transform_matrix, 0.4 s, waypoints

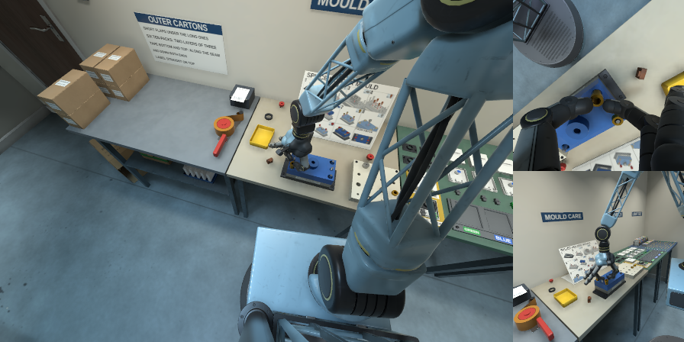R 494 126 85, -1 0 -100, 76 65 -1, 14, tips 0 -21 158, 30 121 160, 0 17 160, -30 125 157. Base. Camera 8 213 788, 51 7 -86, 14 -99 0
matrix: -0.649 0.761 -0.009 0.494 0.761 0.649 0.001 0.126 0.007 -0.006 -1.000 0.085; gripper: 0.014; thumb: 0.000 -0.021 0.158; index: 0.030 0.121 0.160; middle: 0.000 0.017 0.160; ring: -0.030 0.125 0.157
base: 0.000 0.000 0.000

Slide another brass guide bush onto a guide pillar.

matrix: -0.649 0.761 -0.017 0.492 0.761 0.649 -0.004 0.126 0.008 -0.016 -1.000 0.062; gripper: 0.000; thumb: 0.000 -0.011 0.153; index: 0.030 0.118 0.163; middle: 0.000 0.000 0.151; ring: -0.030 0.118 0.163
